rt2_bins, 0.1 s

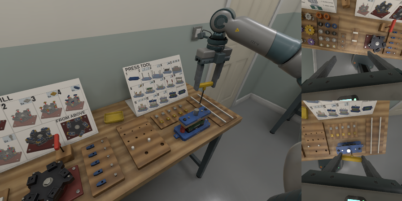R 534 -471 1088, 0 0 -100, -10 -100 0, 77. L 392 402 1125, 0 0 -100, 41 -91 0, 128. Base. Camera 135 -33 1416, 73 -31 -61, -39 -92 0

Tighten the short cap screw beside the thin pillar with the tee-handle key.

0 126 126 124 128 128 134 122 128 128 128 128 128 128 0 128 128 128
